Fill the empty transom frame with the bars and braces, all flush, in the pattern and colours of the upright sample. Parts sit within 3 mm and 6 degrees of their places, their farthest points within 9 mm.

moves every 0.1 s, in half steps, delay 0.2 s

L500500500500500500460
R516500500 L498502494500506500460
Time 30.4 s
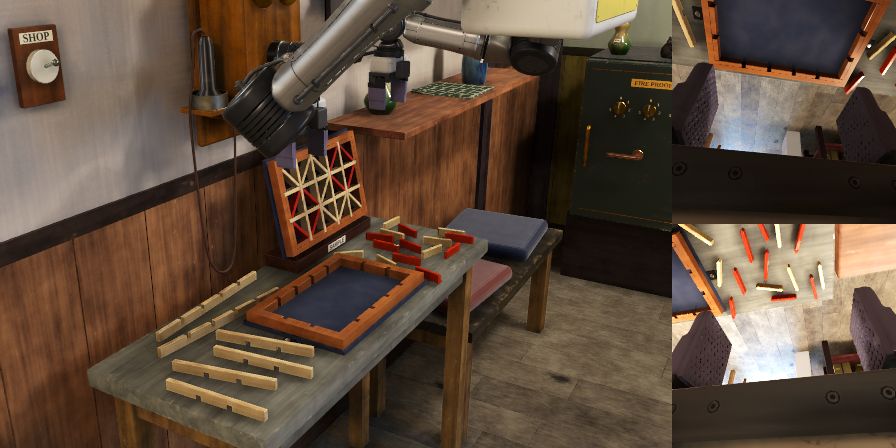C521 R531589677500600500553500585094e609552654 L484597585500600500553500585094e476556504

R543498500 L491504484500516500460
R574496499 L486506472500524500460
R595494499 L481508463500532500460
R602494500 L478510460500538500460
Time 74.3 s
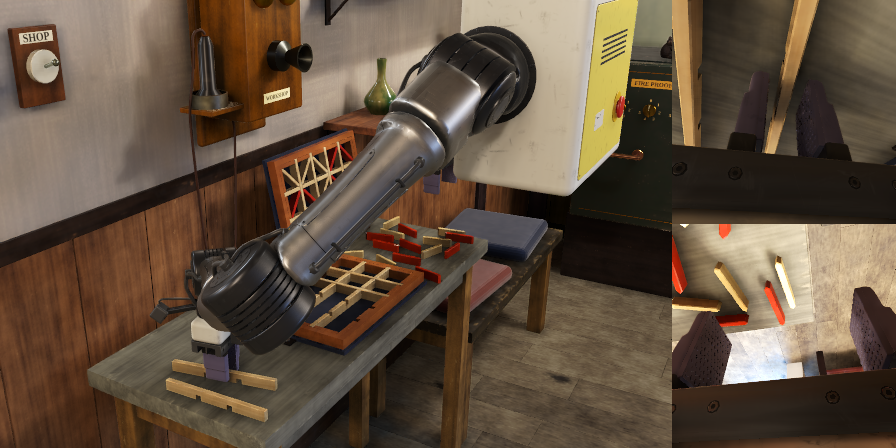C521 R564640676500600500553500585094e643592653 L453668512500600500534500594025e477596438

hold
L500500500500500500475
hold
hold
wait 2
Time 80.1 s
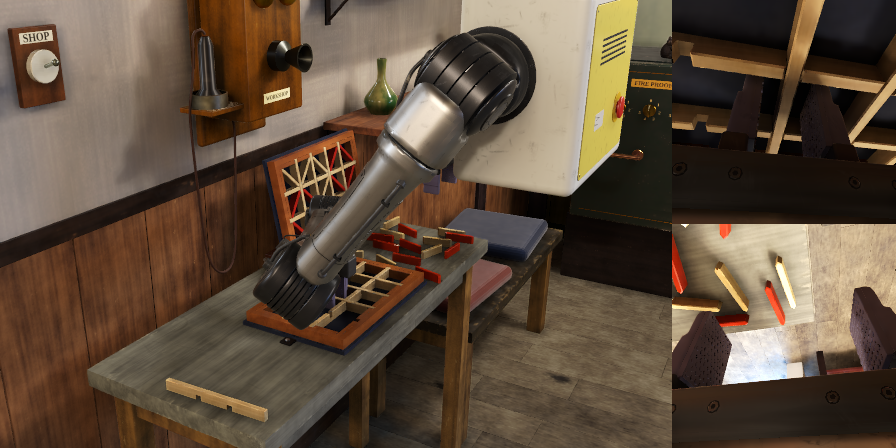C521 R564640676500600500553500585094e643592653 L498666575500600500553500585032e485619494

L500474500
L496450496
L483454472
L468476443e472482444
L457490418499498499500e471480419
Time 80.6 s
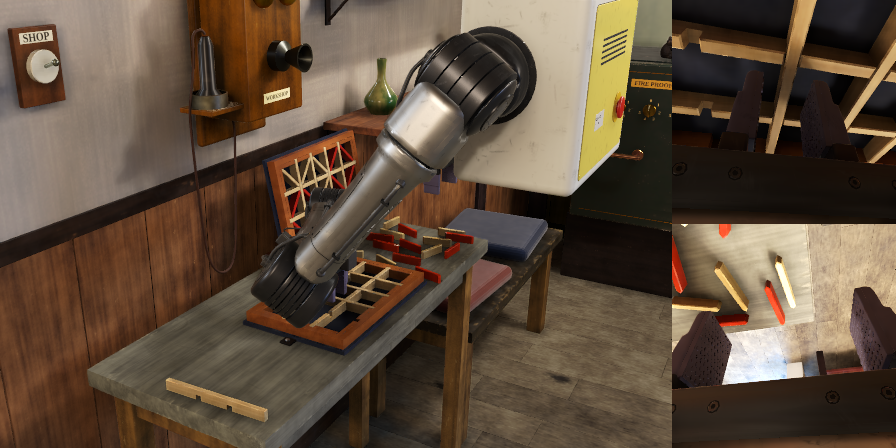C521 R564640676500600500553500585094e643592653 L497661575500600501553500585032e484618494

L449496406e475476405
L446500403500498500500
L445500405500498500500
L445500405500498500500
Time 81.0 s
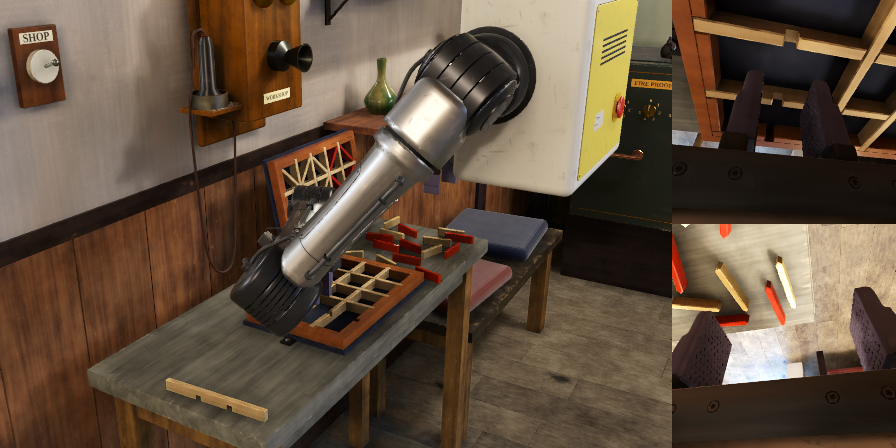C521 R564640676500600500553500585094e643592653 L489657559500600500552500585032e478614478

L446502403500498500500
L446500403
L446500403499498499500
L445500405
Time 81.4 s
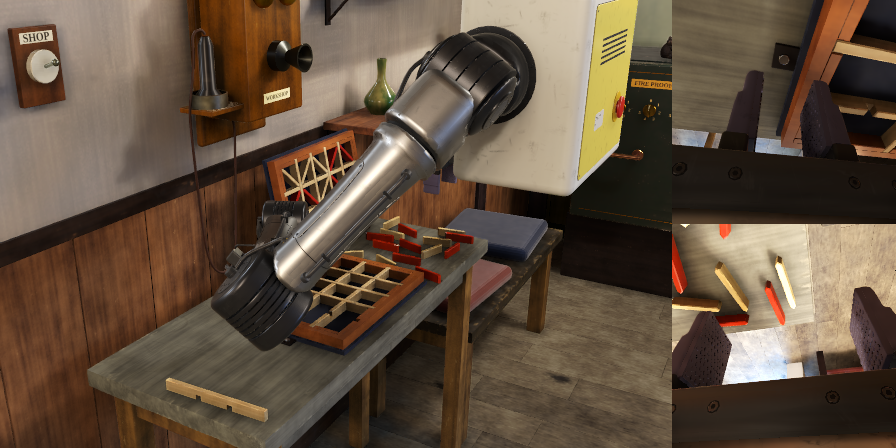C521 R564640676500600500553500585094e643592653 L477657539500600501551499586032e476606457

L445502405499498501500e500442422
L446500403499496501500e502438426
L448500405
L450502411500498500500
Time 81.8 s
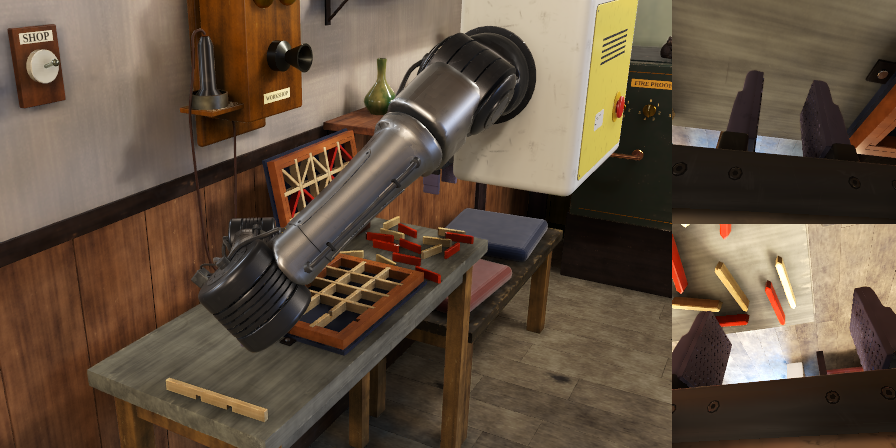C521 R564640676500600500553500585094e643592653 L466658518500600500550500587032e476595439

L454502421
L465504440
L478506460
L490504482
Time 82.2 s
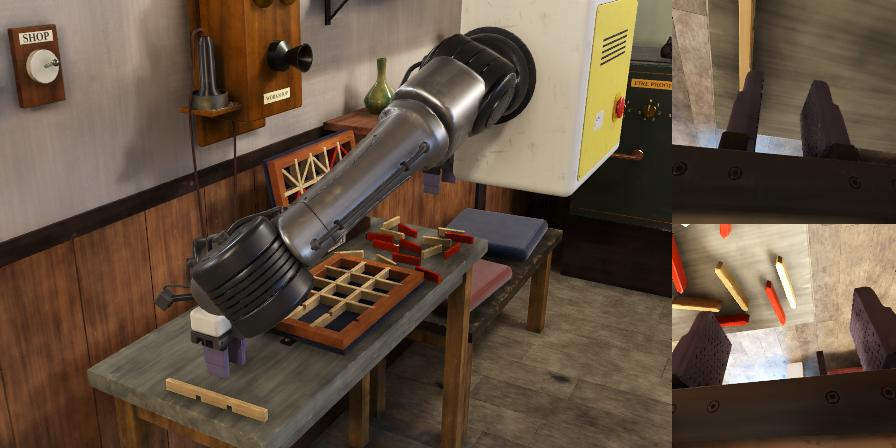C521 R564640676500600500553500585094e643592653 L455658499500600500548500588032e478583426

hold
hold
L500500500
L500504500500498500493
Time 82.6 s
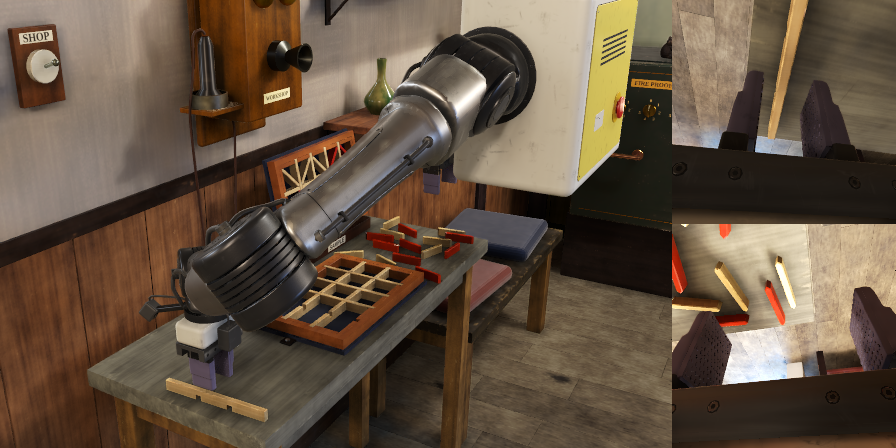C521 R564640676500600500553500585094e643592653 L452659494500600500548500588032e478580423

L499522501
L498542504
L500546503
L501538501
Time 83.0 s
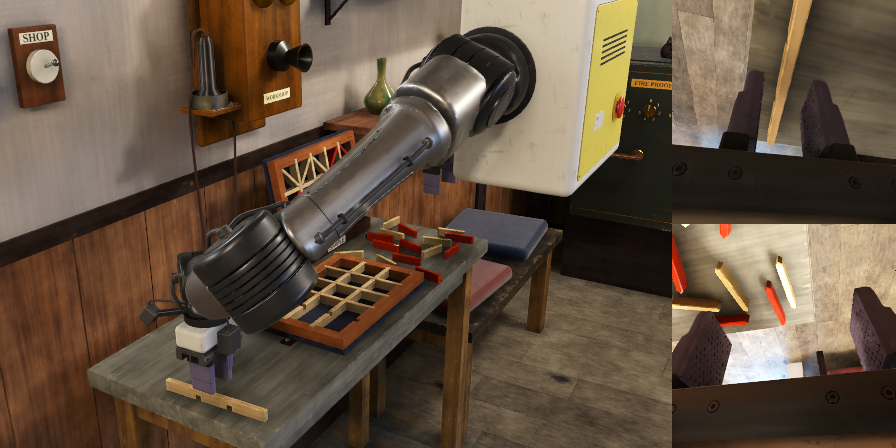C521 R564640676500600500553500585094e643592653 L452662494500600500548500588026e479582424

L501520499
hold
L499500499
hold
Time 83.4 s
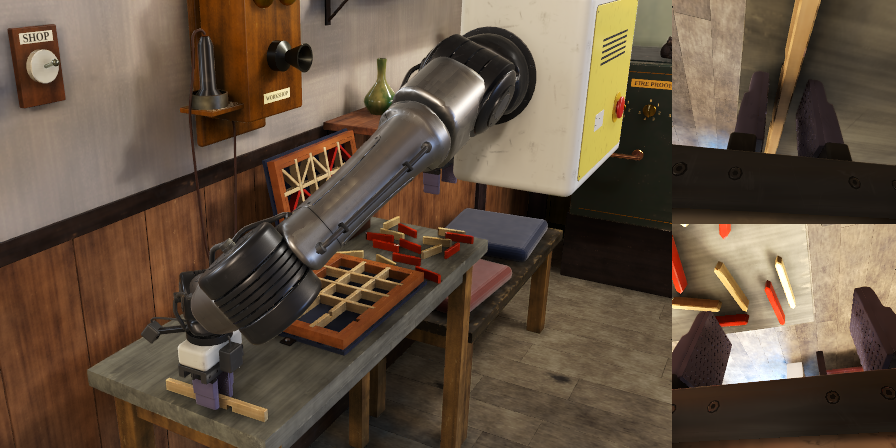C521 R564640676500600500553500585094e643592653 L452668494500600500548500588025e479586426

L500500500500500500475
hold
hold
hold
hold
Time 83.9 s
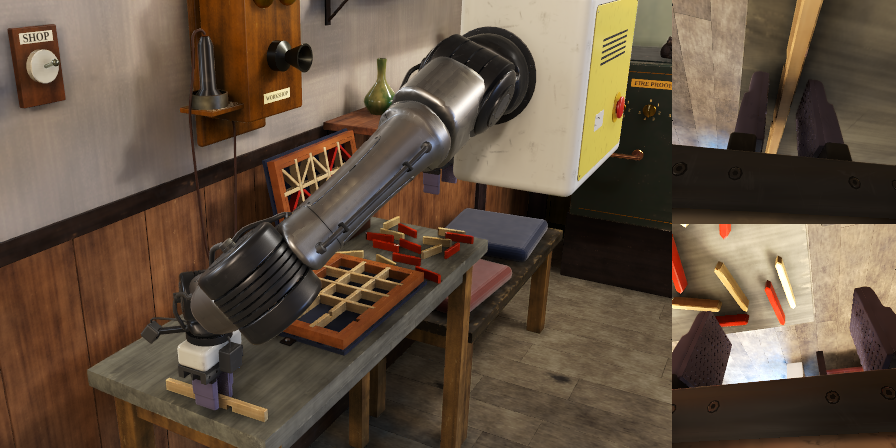C521 R564640676500600500553500585094e643592653 L452668494500600500548500588023e479586426

hold
hold
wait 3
L500470500
L502442506
